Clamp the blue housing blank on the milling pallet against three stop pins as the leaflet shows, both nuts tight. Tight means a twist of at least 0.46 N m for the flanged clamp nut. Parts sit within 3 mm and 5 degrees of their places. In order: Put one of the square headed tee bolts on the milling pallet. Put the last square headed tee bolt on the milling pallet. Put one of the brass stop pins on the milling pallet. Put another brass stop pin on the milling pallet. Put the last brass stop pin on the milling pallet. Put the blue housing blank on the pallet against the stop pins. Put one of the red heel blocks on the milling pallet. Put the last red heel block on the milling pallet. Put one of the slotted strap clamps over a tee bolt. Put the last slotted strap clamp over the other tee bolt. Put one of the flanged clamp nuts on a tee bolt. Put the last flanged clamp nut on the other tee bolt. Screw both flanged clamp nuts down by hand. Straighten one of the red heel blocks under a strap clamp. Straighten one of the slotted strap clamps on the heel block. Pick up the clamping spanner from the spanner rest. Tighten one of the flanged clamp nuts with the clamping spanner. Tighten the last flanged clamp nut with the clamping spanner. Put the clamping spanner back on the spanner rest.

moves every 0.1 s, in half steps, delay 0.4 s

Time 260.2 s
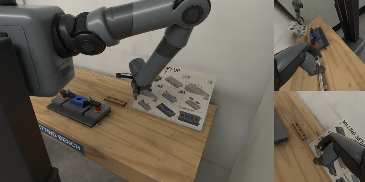C529 R498615452501600501501499600035t517521623i526572624m506572624r487540566e532504375 L333624504501600499407501537035t517479624i526428625m506427624r487460567e299528445

R432500515500444500500
R447500511500456500500
R466500505500470500500
R478500502500480500500e502504520
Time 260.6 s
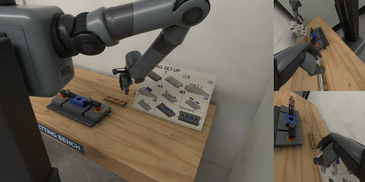C529 R482612455501600501458500591035t517521623i526572624m506572624r487540566e534507378 L333624504501600499407501537035t517479624i526428625m506427624r487460567e299528445

R480498504500482500500e500496523
R479498506500482500500e499496527
R478500504500482500500e499500525
R478500504500482500500e499496527
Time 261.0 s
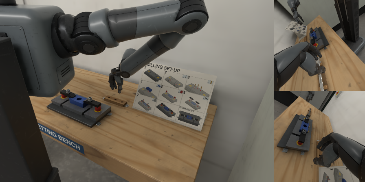C529 R474612457501600500437500577035t517521623i526572624m506572624r487540566e535511383 L332624504501600499407501537035t517479624i526428625m506427624r487460567e299528445

R462500506500470500500
R441498511500452500500
R427500514500440500500
R424500517499436498500e467478617
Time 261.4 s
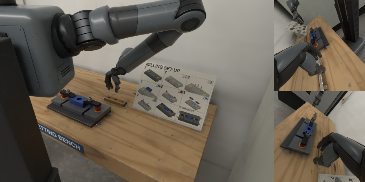C529 R469612458500600500426500568035t517521623i526572624m506572624r487540566e535510389 L333624504501600499407501537035t517479624i526428625m506427624r487460567e299528445

R426502517499438498500e454480617
R423502513500438500500
R426516510500440500500
R432536509500442500500
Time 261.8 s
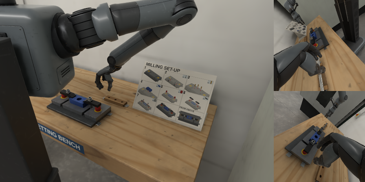C529 R454612461501600501405500532035t517521623i526572624m506572624r487540566e531508410 L333624504501600499407501537035t517479624i526428625m506427624r487460567e299528445

R450548506498458501500
R476550503499482502500
R494536502e490520515
R502514499502500499500
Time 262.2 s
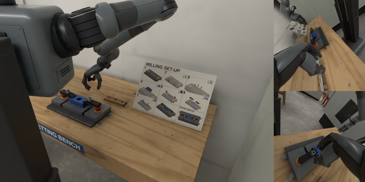C529 R438616463501600501401501487035t517521623i526572624m506572624r487540566e520512432 L332624504501600499407501537035t517479624i526428625m506427624r487460567e299528445

hold
hold
hold
Le493510491
